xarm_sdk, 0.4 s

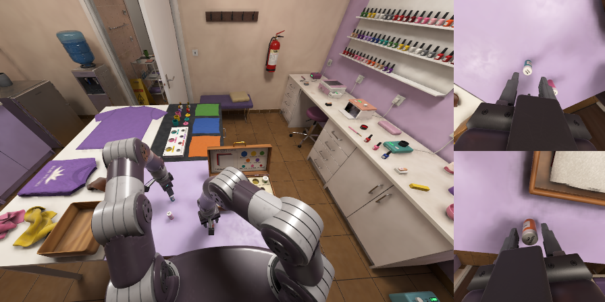R 320 60 848, 0 0 -100, 33 -94 0, 49. L 479 291 913, -1 0 -100, -78 -63 0, 44. Base. Camera 24 -3 1663, 70 -5 -71, -6 -100 0
right.set_servo_cartesian([320.1, 60.4, 848.4, 180.0, 0.0, 19.1])
right.set_gripper_position(443)
left.set_servo_cartesian([479.5, 290.7, 913.4, 179.8, 0.3, -51.1])
left.set_gripper_position(397)
base.move(0.0, 0.0, 0.0)

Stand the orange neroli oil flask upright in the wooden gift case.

right.set_servo_cartesian([320.1, 60.5, 848.6, 179.9, 0.1, 19.1])
right.set_gripper_position(335)
left.set_servo_cartesian([479.4, 290.5, 913.4, 179.8, 0.3, -51.1])
